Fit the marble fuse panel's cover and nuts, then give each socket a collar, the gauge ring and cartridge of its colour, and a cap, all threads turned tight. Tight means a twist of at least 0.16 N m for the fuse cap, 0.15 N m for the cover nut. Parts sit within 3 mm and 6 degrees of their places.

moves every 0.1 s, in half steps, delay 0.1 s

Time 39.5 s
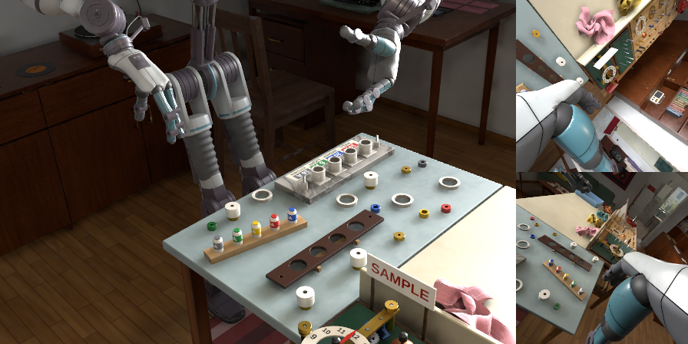C530 R438651564500600501569500428119t521486652i530630654m506630655e331537623 L545615544433471432497409541119t521514652i530370654m506370654e605604703

L581442517510462606500e514534553
L592464523511462607500
L601476528512462605500
L607496533514464607500
L609514540514464607500
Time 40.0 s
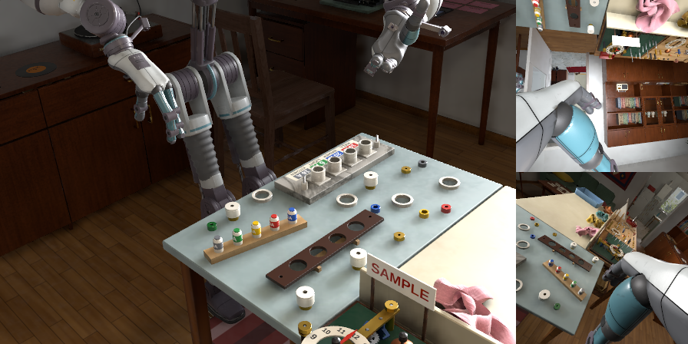C530 R438651564500600500569500428119t521486652i530630654m506630655e331537623 L572602549507448415564437544119t521514652i530370654m506370654e609611717

L603534548514462604500
L596548553515462602500
L586562559515464599500
L574572565516464595500e504522552
L560580569517464591500e504516549
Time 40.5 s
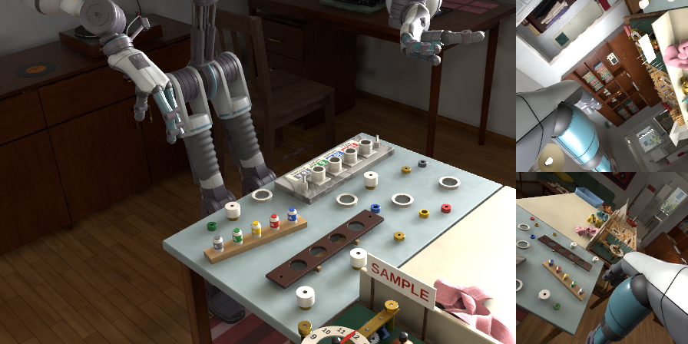C530 R438651564500600500569500428119t521486652i530630654m506630655e331537623 L601617563566499425575502566119t521514652i530370654m506370654e611618731

L546582573516462588500e505514548
L531586576516462582500e503514547
L518582579517464578500e503512544
L508576579519464572500e502508542
L497576580518466566500e500506538
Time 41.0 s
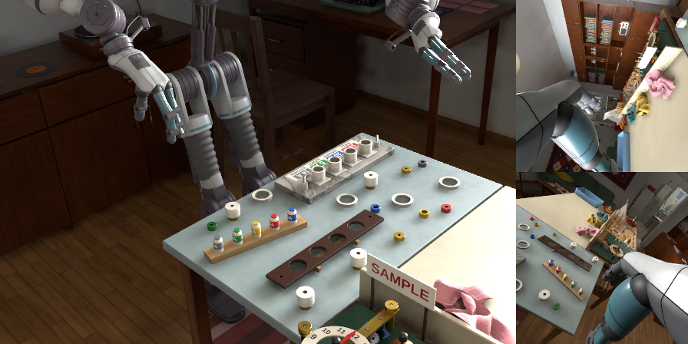C530 R439651564500600500569500428119t521486652i530630654m506630655e331537624 L610642585563562452532536588119t521514652i530370654m506370654e612622745

L490568579518466561500e501504537
L484560577520468555500e501504534
L478554572519470549500e500504528
L477544566519472544500e501502527
L478540562517476539500e501502524
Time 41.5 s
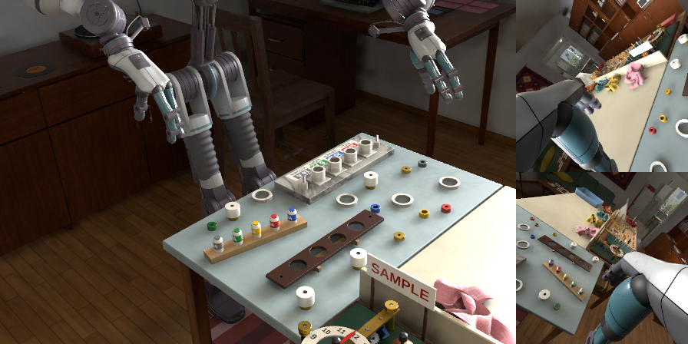C530 R439651564500600500569500428119t521486652i530630654m506630655e331537623 L605660607531593480486526596119t521514652i530370654m506370654e612624755

L477532556516478534500e500500523
L478526549516482528500
L479518542514484524500
L482518535512486517500
L487510526510490513500
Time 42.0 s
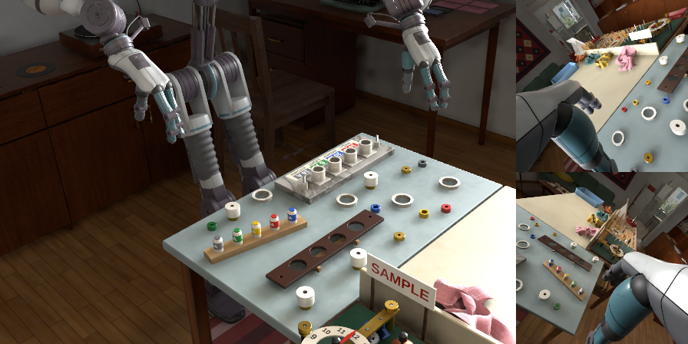C530 R438651565500600501569500428119t521486652i530630654m506630655e330537623 L598668622506600496464506593119t521514652i530370654m506370654e612625761

L490508518507494511500
L496504512
hold
hold
hold
hold
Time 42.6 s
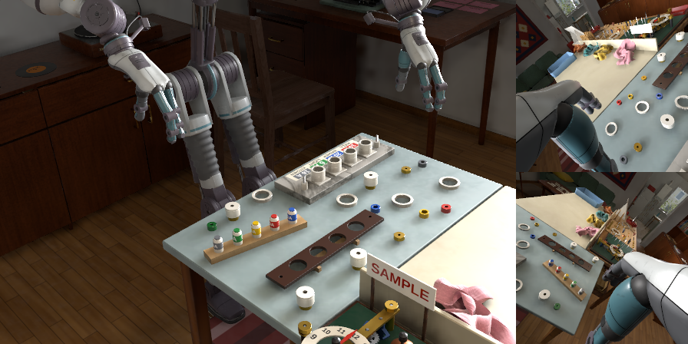C530 R438651565500600500569500428119t521486652i530630654m506630655e331537623 L596669626500600500460500592119t521514652i530370654m506370654e612625763

hold
R503502497
R505504494
R507506488
R510508485498498499500e500526487
R515510481e497536485
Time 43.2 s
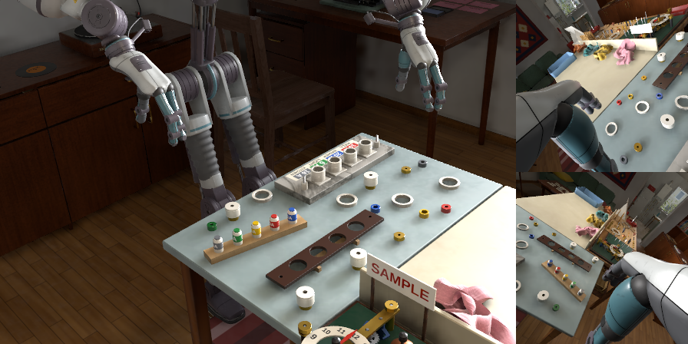C530 R440652563500600500569500428119t521486652i530630654m506630655e331538622 L596669626500600500460500592119t521514652i530370654m506370654e612625763

R519512477e499542479
R523514472498498499500e500546474
R530516470e500550472
R534520468498498499500e508556465
R538522466498496499500e508560465
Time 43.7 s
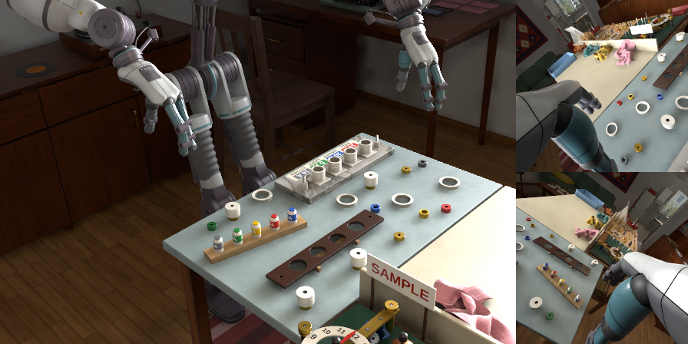C530 R446656556501600500571499429119t521486652i530630654m506630655e331550616 L596669626500600500460500592119t521514652i530370654m506370654e612625763

R542520464497496497500e513564464
R546522465497496497500e519568461
R552524465498496499500e528570456
R560520464498496499500e531570456
R565526468498494499500e536572452
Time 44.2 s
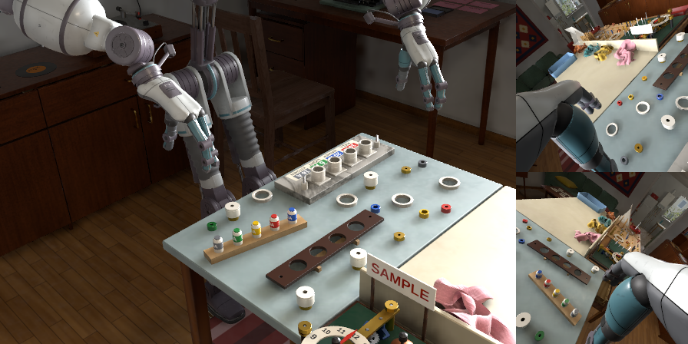C530 R458662546503600499573497432119t521486652i530630654m506630655e336567605 L596669626500600500460501592119t521514652i530370654m506370654e612625763

R569520469498494499500
R572518471500494500500
R575520474500492500500
R579516476498492499500e557562459
R580516480498492499500e560556461
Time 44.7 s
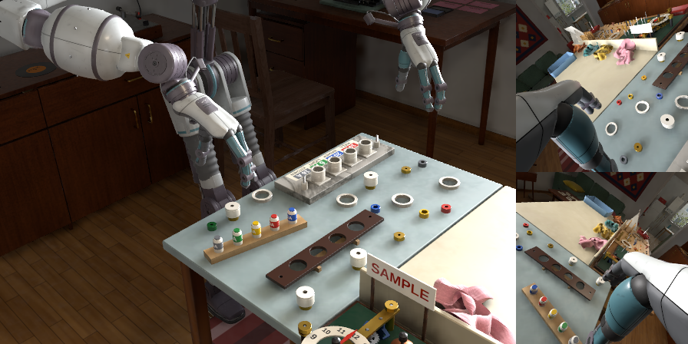C530 R478668538503600499578497437119t521486652i530630654m506630655e348588593 L596669626500600500460500592119t521514652i530370654m506370654e612625763

R585512484500490500500e564554462
R584512488500490503500e569552463 L500502500
R584508491499492502500
R582504494500492500500
R578502499500490500500
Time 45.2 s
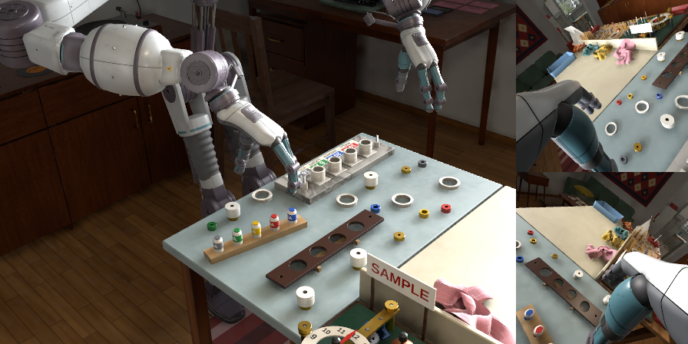C530 R500671535502600500583498444119t521486652i530630654m506630655e366602583 L596670625500600500460500592119t521514652i530370654m506370654e612625763

R576500502499490502500
R572500504499492502500
R566498505499492502500
R560498505500492500500
R552496506500492500500
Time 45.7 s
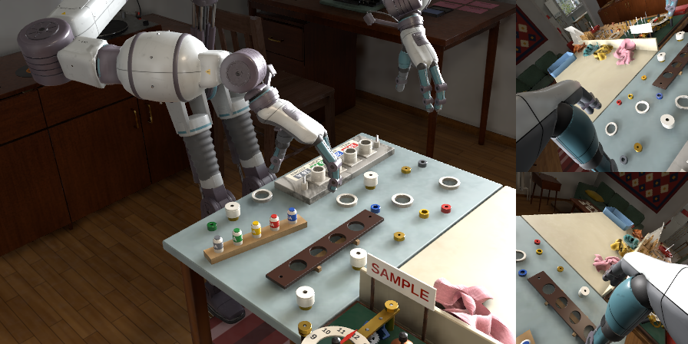C530 R520670536501600500587499451119t521486652i530630654m506630655e384611577 L596670625500600500460500592119t521514652i530370654m506370654e612625763

R543496507500494500500
R537496505499496502500
R529498506499496502500e526500493
R520498504
R512498502
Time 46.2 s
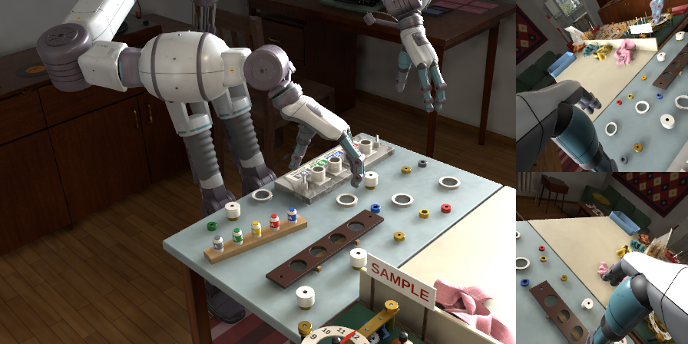C530 R530670537500600500590500455119t521486652i530630654m506630655e394614574 L596670625500600500460500592119t521514652i530370654m506370654e612625763

R504500501
hold
hold
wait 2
Li499500500m500506500
Li496500500m500535495
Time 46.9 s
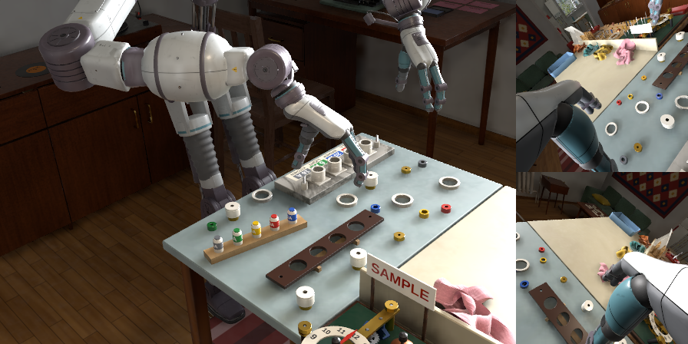C530 R531670537500600500590500455119t521486652i530630654m506630655e396614574 L596670626500600500460500592119t521514652i530370654m506370654e612625763

Li494500499m501565471
Li493500499m502564449
Lm503539446
Lm502514466
hold
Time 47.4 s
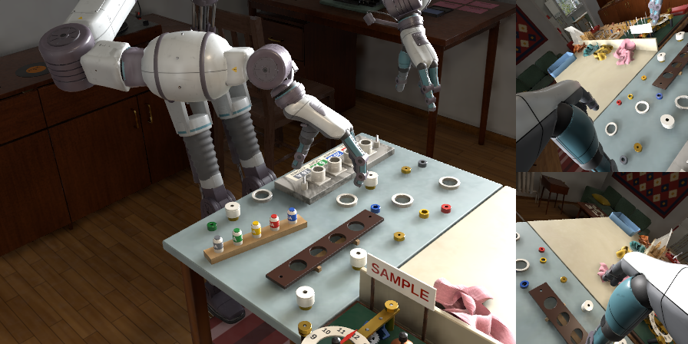C530 R531670537500600500590500455119t521486652i530630654m506630655e396614574 L596670626500600500460500592087t521514652i522371653m508442607e612625763

Lm500501496
Rt500501500i500499500m500499500
R500514500t500504501i500496501m500495500
R500532500t500507501i500493501m500492500
R500558500500508500500t500510501i500491501m500490500
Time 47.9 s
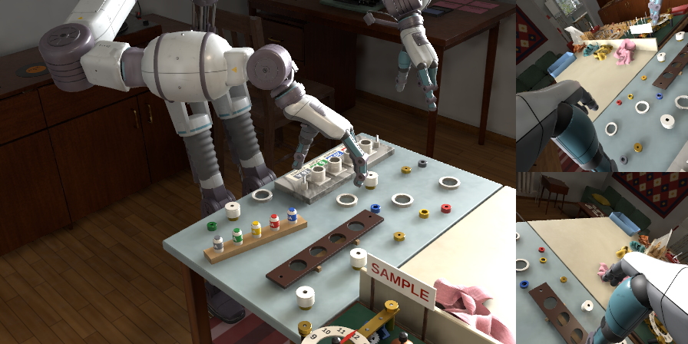C530 R531670537500600500589500455119t521488652i530628654m506629654e396614574 L596669626500600500460500592086t521514652i522370653m508445593e612625763

R500574500500518500500t500511500i500490500m500489500
R500590500500524500500t500511500i500489500m500489500
R500594500498528499500t500510500i500490500m500489500
R500596500498530499500t500507501i500496500m500497500e513544516
R500594500498528499500t500502500i500501500
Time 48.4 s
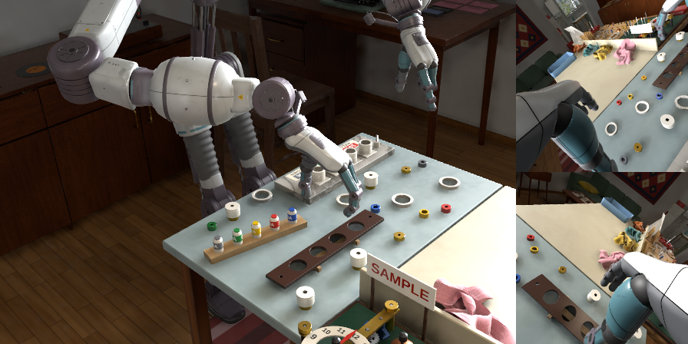C530 R531691537500600501581500441088t522504653i530612655m506612654e398624577 L596670625500600500460500592086t521514652i522370653m508445593e612625763

R500580500497522500500t500502500i500499500m500498500
R499568502499514502500t500506500i500496500
R500544500500508500500t500499500i500501500m500499500
R500526500t499500500i500499500m500499500
R500514500t500498500m500499500
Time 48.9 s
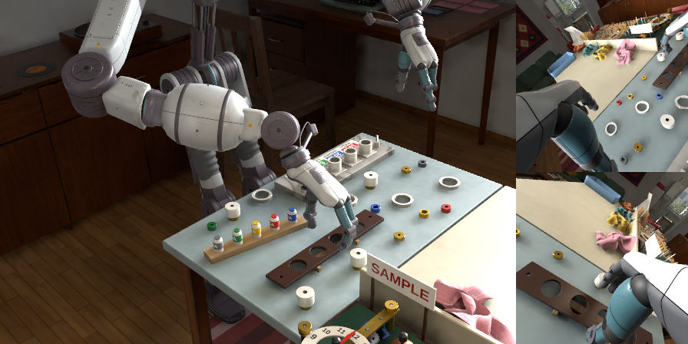C530 R531710537500600501569500428079t522510654i530609655m506609654e402633580 L596670625500600500460500592086t521514652i522370653m508445593e612625763

hold
Ri500499500
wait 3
Rt500497500i500502500m500503500
R499504502
R500508503i500502500
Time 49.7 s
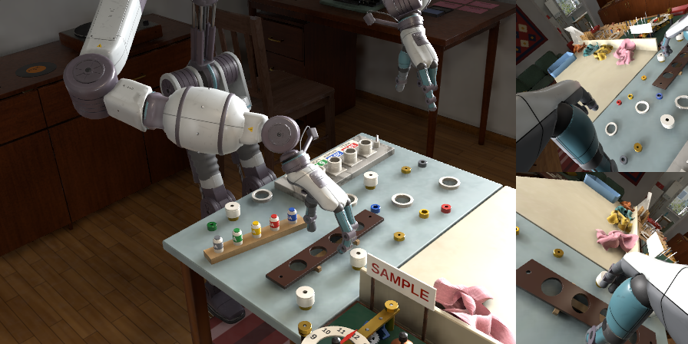C530 R531712537500600500569500428083t521507654i530609655m506610655e402634581 L596670626500600500460500592086t521514652i522370653m508445593e612625763

R500510503499500502500
R500510500
R500512500
R500512500
R500510500
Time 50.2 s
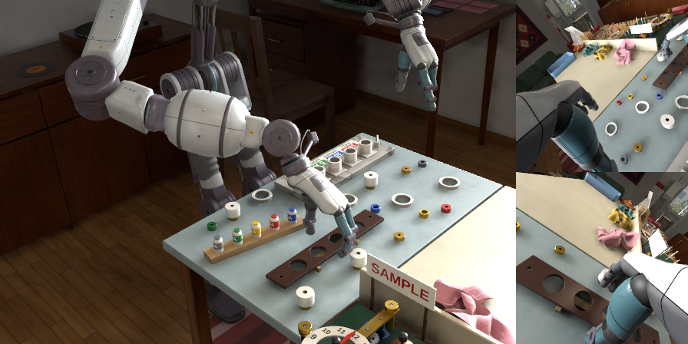C530 R531715537500600500569500428085t521505654i530611655m506611654e402635581 L596670626500600500460500592086t521514652i522370653m508445593e612625763

R500510500
R500500500
hold
hold
hold
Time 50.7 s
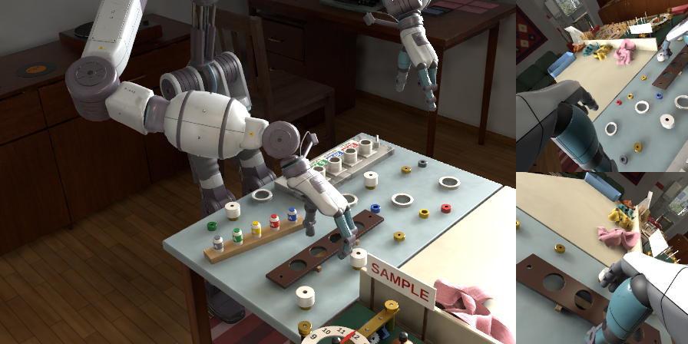C530 R531716537500600500569500428085t521505654i530611655m506611654e402636582 L596670626500600500460500592086t521514652i522370653m508445593e612625763

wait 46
Rt500501500i500499500m500498500
Rt500504500i500496500m500495500
Rt500508500i500492500
Rt500503500i500496500m500495500
Rt500503500i500496500m500495500
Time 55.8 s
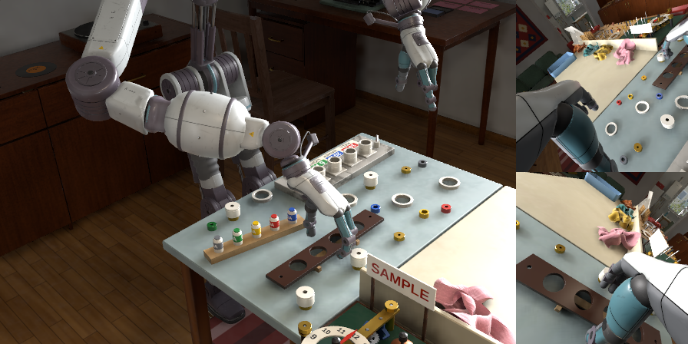C530 R531716537500600500569500428078t521508654i530607655m506607654e402636582 L596670625500600500460500592086t521514652i522370653m508445593e612625763

Rt500503500i500497500m500495500
Rm500497500
Rt500503500
Rt500504500i500497500m500498500
Rt500500499i500500499m500499500
Rt500502500i500498500
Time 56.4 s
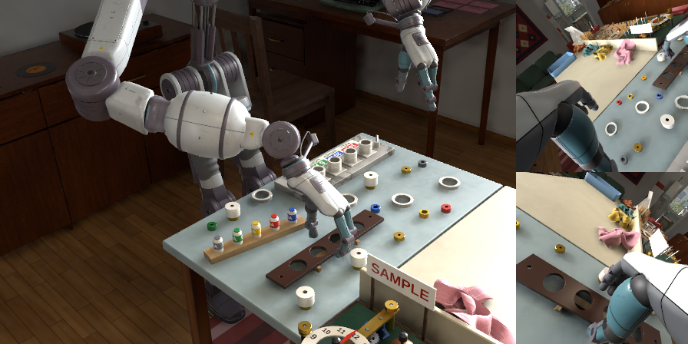C530 R531716537500600500569500428066t521515654i530601655m506601655e402636582 L596670625500600500460500592086t521514652i522370653m508445593e612625763

R502504501t500499500i500501500m500501500
R502510501
R500512503
R499510502
R500510500
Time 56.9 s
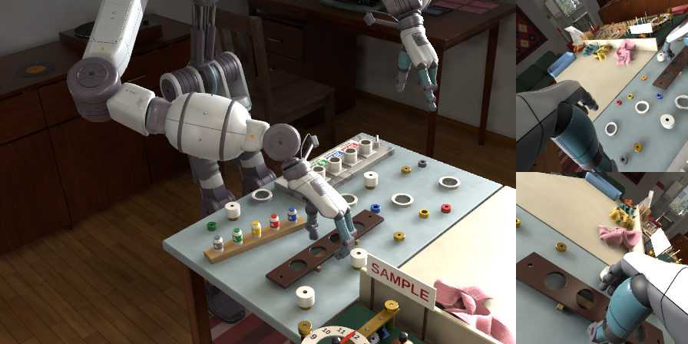C530 R531717538500600500569500428067t522515653i530601655m506602655e403637582 L596670625500600500460500592086t521514652i522370653m508445593e612625763

R500510500
R500512500
R500512500
R500510500
R498510499
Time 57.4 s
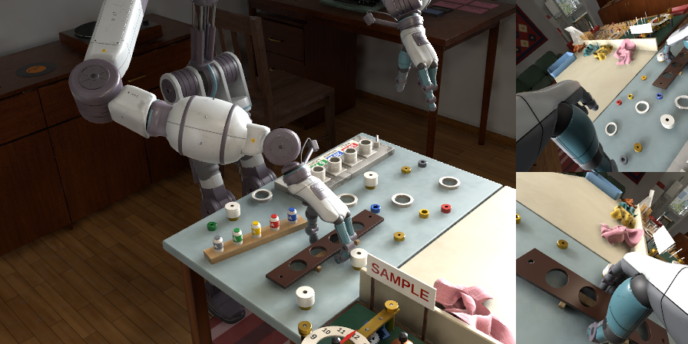C530 R531720538500600500569500428067t521514653i530601655m506602655e403638583 L596670626500600500460500592086t521514652i522370653m508445593e612625763

R500500500i500501500
hold
hold
hold
hold
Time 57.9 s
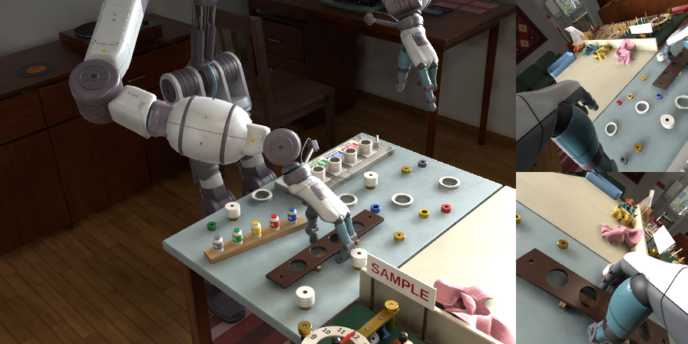C530 R531720538500600500569500428067t522514653i530601655m506602655e403638583 L596670625500600500460500592086t521514652i522370653m508445593e612625763

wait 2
R498496499
R497494497
R500494497500502497500
hold
R500500500500500500500
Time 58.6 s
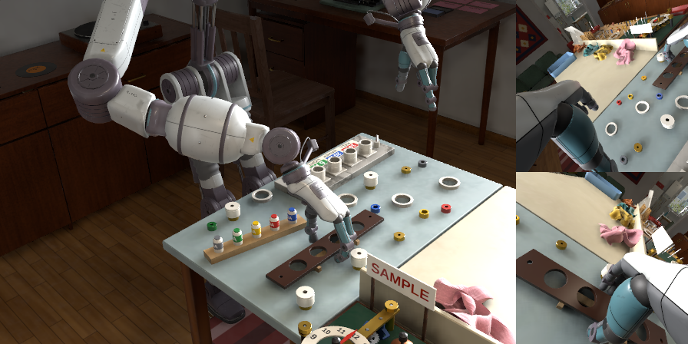C530 R531719537500600500569499427067t522514653i530602655m506602655e403638583 L596669625500600500460500592086t521514652i522370653m508445593e612625763

R500500500
hold
Rt500502500i500498500m500498500
Rt500505500i500495500m500495500
hold
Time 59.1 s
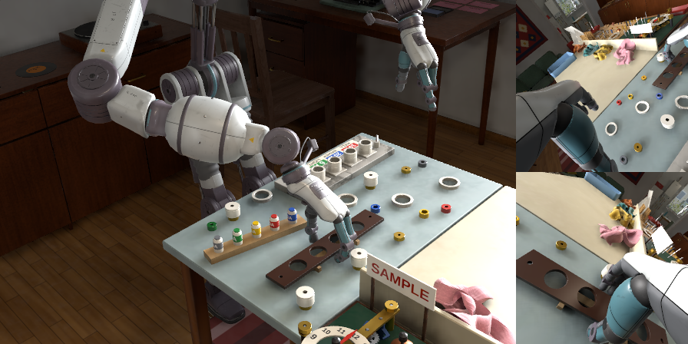C530 R531719537500600500569499427066t522515653i530601655m506601655e403638583 L596670625500600500460500592086t521514652i522370653m508445593e612625763

Rt500504500i500495500m500495500
Rt500504500i500495500m500495500
Ri500495500m500495500
Rt500499500i500499500m500499500
Rt500506499i500496499m500498499
Rt501514498i500492499m500497499
Rt501519497i500489498m500495498
Rm500495499
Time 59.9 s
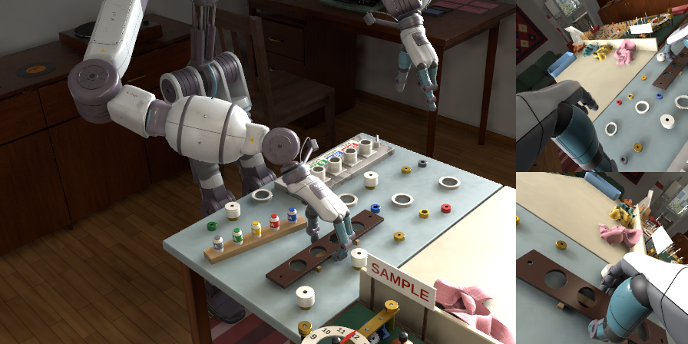C530 R531719537500600500569500427053t522520653i530594654m506594654e403638583 L596670625500600500460500592086t521514652i522370653m508445593e612625763

Rt501518497i500488498m500493498
R500496500m500493499
R500484500
R500468503
R503450513
R508440532
R514450563
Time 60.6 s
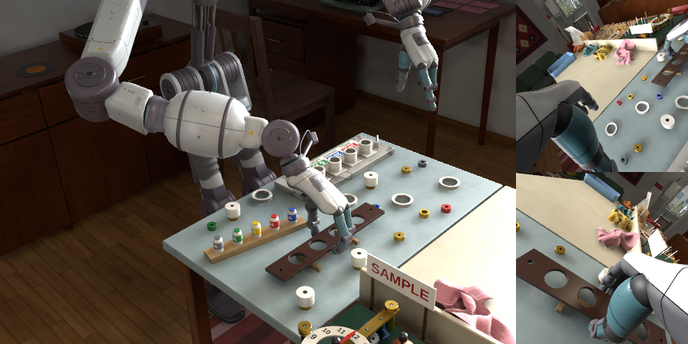C530 R531713538501600499569499427053t522521653i530593654m506594655e401636582 L596669625500600500460500592086t521514652i522370653m508445593e612625763

R519470590e499502502
R521486604e506512505
R522488606e511520509
R521494607e517526511
R524494607e522526510
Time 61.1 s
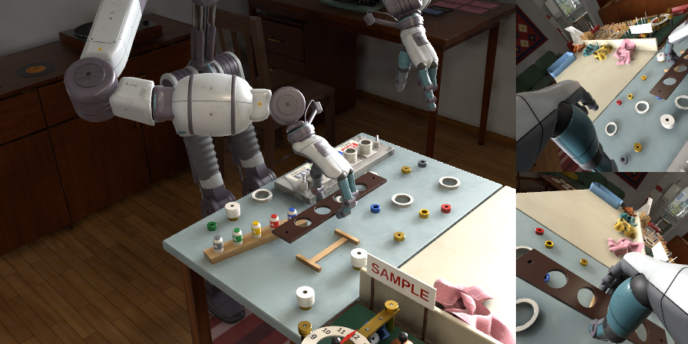C530 R536705561501600499569499427053t522521653i530593654m506594655e401638583 L596670626500600500460500592086t521514652i522370653m508445593e612625763

R523494609e528528513
R523492609e533532514
R523494609502500501500e537534515
R522494606e540536517
R524490604e545534521
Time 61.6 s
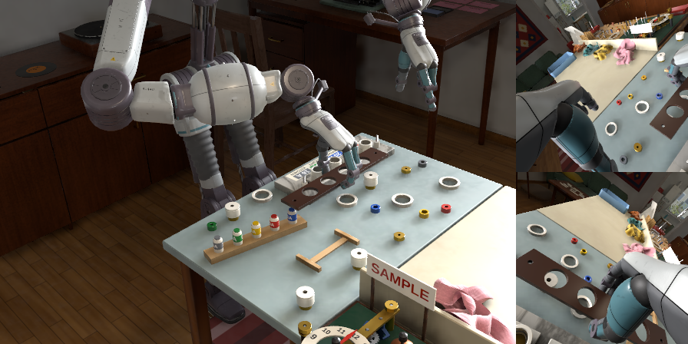C530 R541704590501600500569499427053t522521653i530593654m506594655e409646587 L596670626500600500460500592086t521514652i522370653m508445593e612625763

R521494607e549536522
R521494604e552538524
R520498596e551538526
R516502575500500500500e542530524
R511510553e528522520
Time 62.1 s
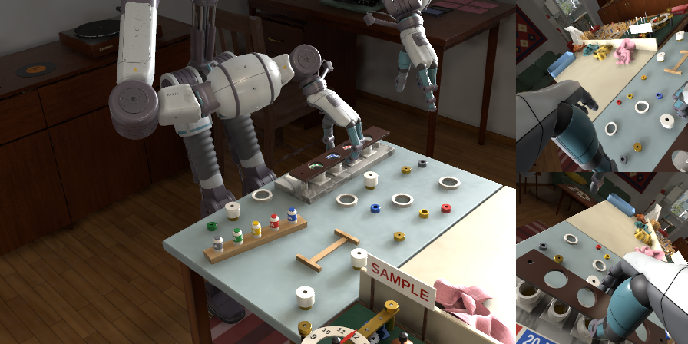C530 R547702618501600500569499427053t522521653i530593654m506594655e421656593 L596670626500600500460500592086t521514652i522370653m508445593e612625763

R504516527e513514513
R501514508e503506505
R500508500
hold
hold
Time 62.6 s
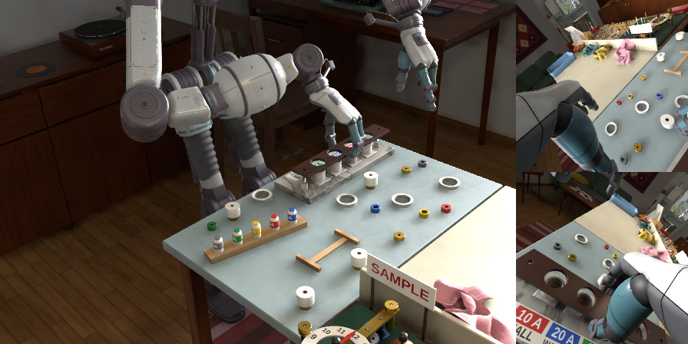C530 R549705625500600500568499427053t522521653i530593654m506594655e425659596 L596670625500600500460500592086t521514652i522370653m508445593e612625763

hold
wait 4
R500500500
R498502499
R496506499
R497508500497500500500
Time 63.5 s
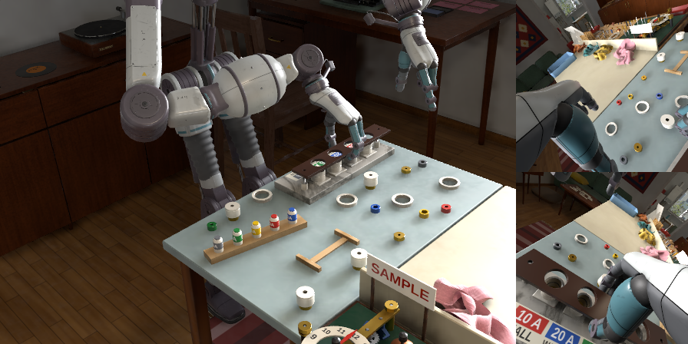C530 R548705625500600500568500427053t522521653i530593654m506594655e425659596 L596670626500600500460500592086t521514652i522370653m508445593e612625763

R497510500
R500510500
R500510500
R500508500
R500508500
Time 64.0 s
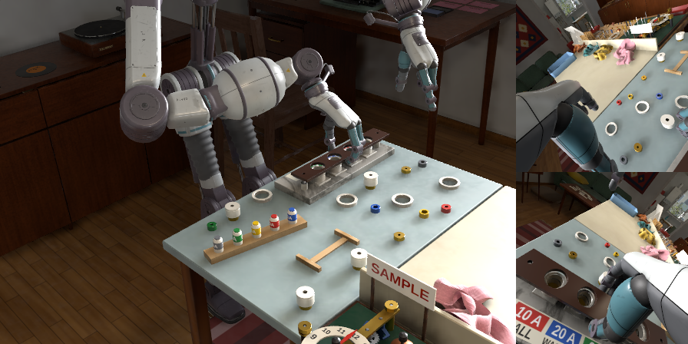C530 R548708625500600499568499427053t522521653i530593654m506594655e424660597 L596670625500600500460500592086t521514652i522370653m508445593e612625763

R500510500
R500510500
R500510500
R500508500
R499510502
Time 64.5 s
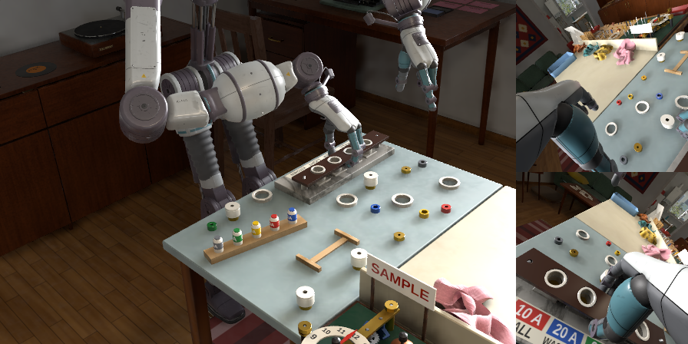C530 R548711625500600499569499427053t522521653i530593654m506594655e423661597 L596670625500600500460500592086t521514652i522370653m508445593e612625763

R500510500
R500510500
R500508500
R500506500
hold
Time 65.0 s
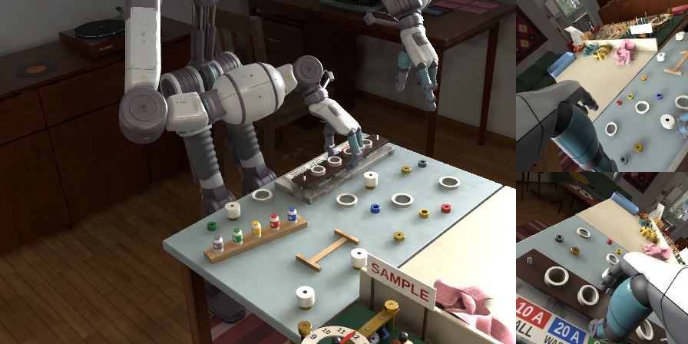C530 R548713625500600498568499427053t522521653i530593654m506594655e423662598 L596669626500600500460500592086t521514652i522370653m508445593e612625763

R500500500
hold
hold
hold
hold
hold
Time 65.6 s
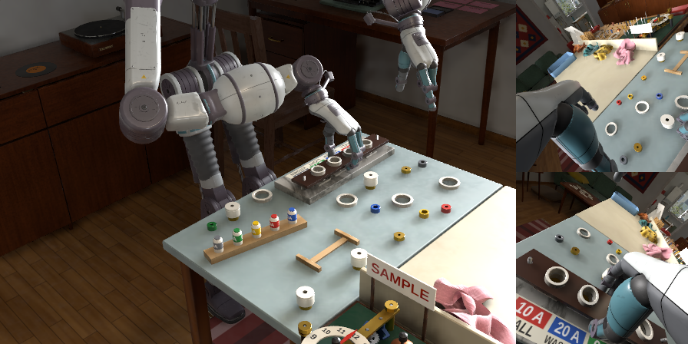C530 R548713625500600499568499427053t522521653i530593654m506594655e423662598 L596670626500600500460500592086t521514652i522370653m508445593e612625763

Rt500512499i500492499m500495499
Rt500503500i500498500m500499500
Rt500499500i500501500m500501500
hold
Rt500499500i500501500m500501500
Ri500501500m500501500
Rt500498500i500503500m500503500
Rt500498500
hold
Rt500499500m500501500
R500496500t500501500i500501500
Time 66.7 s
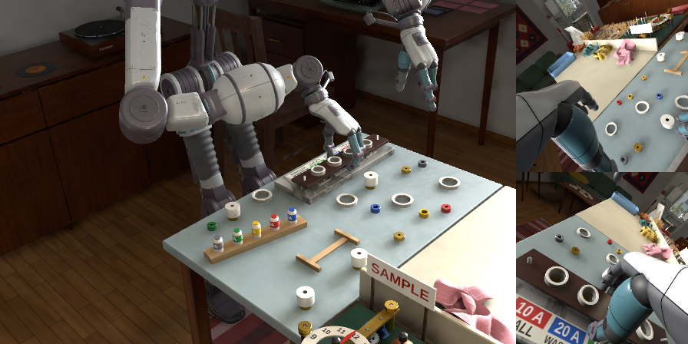C530 R548713625500600499568499427061t521516653i530598654m506598655e423662598 L596670625500600500460500592086t521514652i522370653m508445593e612625763

R501482498t500501500
R502466491500498500500
R507454472500494500500
R516452449502490501500
R525462422502490501500e499454463
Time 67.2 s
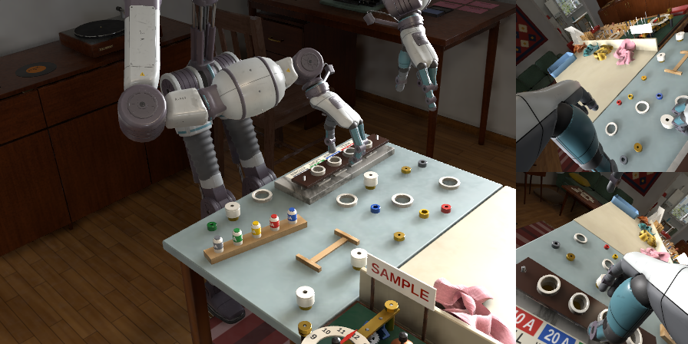C530 R549705621500600498571499429061t521517653i530598654m506599655e423659596 L596669626500600500460500592086t521514652i522370653m508445593e612625763

R527476413503490500500e496454463
R524488419503490500500
R518500440
R511508468
R503512487498498499500
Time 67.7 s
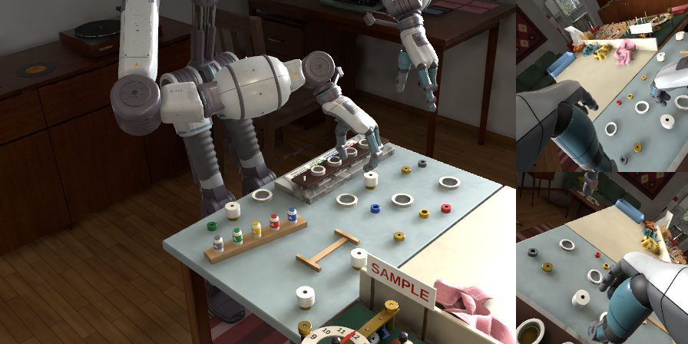C530 R555701602500600500576501435061t521517653i530599654m506599655e423650588 L596670625500600500460500592086t521514652i522370653m508445593e612625763

R500510497
hold
hold
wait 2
Rt500496501i499506501m500493497
Rt500486502i497515502m500477484
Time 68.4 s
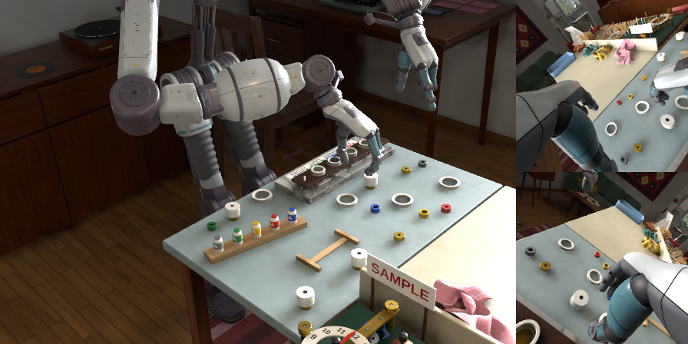C530 R555703601500600500576500435061t521517653i530599655m506599655e423650588 L596670625500600500460500592086t521514652i522370653m508445593e612625763

Rt500476500i494525500m502462463
Rt501478499i493524497m503464446
Rt500482497m503479456
Ri497506498
Rm500499492
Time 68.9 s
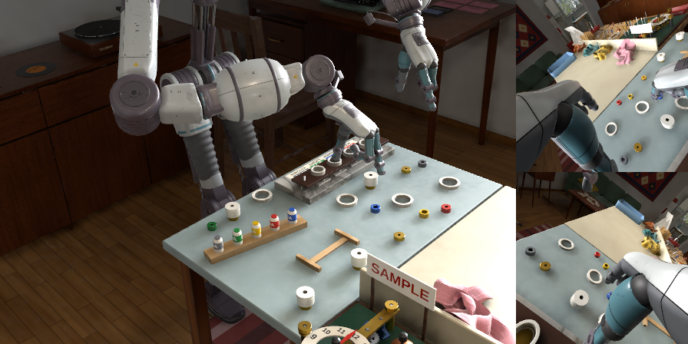C530 R555703601500600500576500435081t522489653i522626654m509554597e423650588 L596670625500600500460500592086t521514652i522370653m508445593e612625763

hold
R501498498t500502501i500497501 L500504500t500498501i500509502
R504486488t500505501i500493502 L497520497t500495501i500513502
R507476475t500509501i500490501 L497538495t500492501i500515501
R514484454500498500500t500511501i500490501 L495550493t500489501i500512500
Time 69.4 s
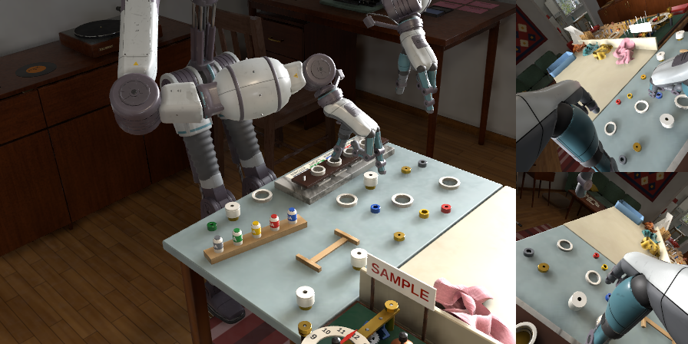C530 R556701599500600499576500436080t521489653i522624654m509554593e423650588 L596672625500600500460500592078t522511652i522381654m508445593e611626763

R520500437500494500500t500511501i500490500e504478485 L494556495t500488501i500510500
R522512428500490500500i500490500e505476484 L493558492i500510500
R522512425501490498500t500504499i500489500 L493554492t500495498i500511500
R521514427501490498500t500501498i500489500 L494556495500498500500t500494499i500511500
R522512428498488499500t500504499i500489500 L494556495t500491499i500511500
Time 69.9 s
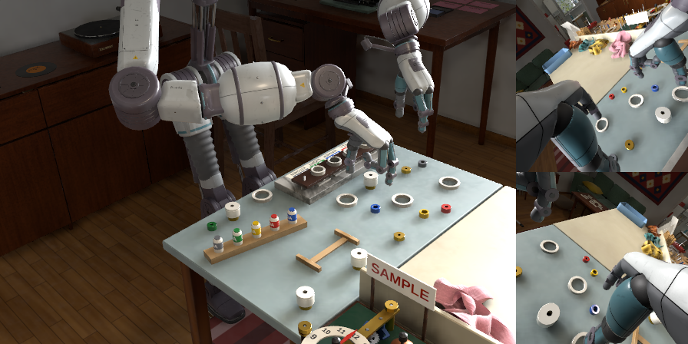C530 R561702582500600500581500441058t522502654i522607655m509554593e425644584 L594687623500600500460500592055t522497653i522398654m508445593e608633762

R524514429498488499500t500508500i500489500 L494556495t499490500i500511500e489520494
R521516430500490500500t500510500i500489500 L495556493t500489500i500504500
R521514427501490498500t500511500i501490500 L495554493t500489500i500504500
R522514428500490497500t500510500i500495500e523482490 L494556495t500488500i500503500
R522514428498490499500t500510500i500496500 L494554495t500489500
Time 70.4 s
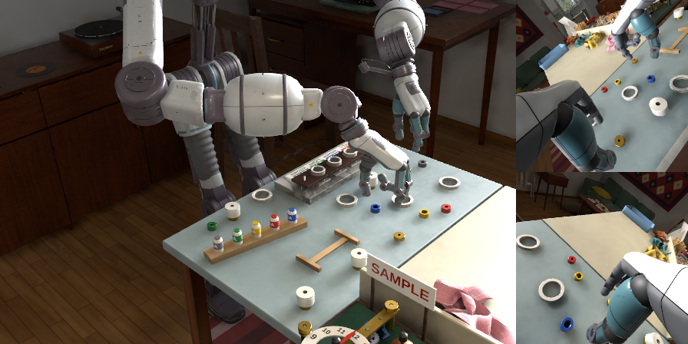C530 R567706563500600500586501450038t522514654i522591655m509554593e429641582 L593702622500600500459500591034t522482653i522409654m508446593e605639760

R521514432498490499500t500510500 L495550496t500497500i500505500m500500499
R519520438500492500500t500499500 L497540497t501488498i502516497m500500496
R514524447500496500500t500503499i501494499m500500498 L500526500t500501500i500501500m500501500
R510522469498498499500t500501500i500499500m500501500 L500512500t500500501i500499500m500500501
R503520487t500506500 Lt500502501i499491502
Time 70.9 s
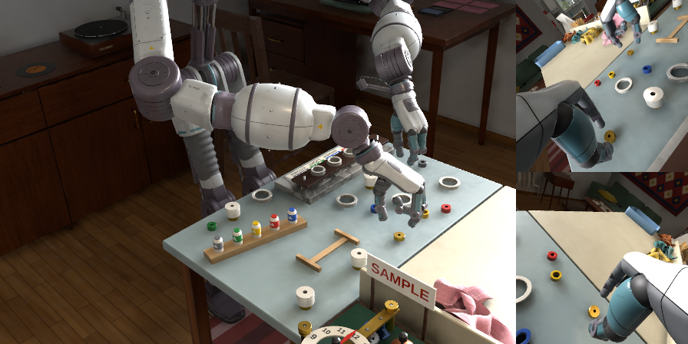C530 R573711546500600500590501456028t522522653i523586654m509554592e438637581 L592713621500600500459500591019t522471652i523418654m508446591e602644759

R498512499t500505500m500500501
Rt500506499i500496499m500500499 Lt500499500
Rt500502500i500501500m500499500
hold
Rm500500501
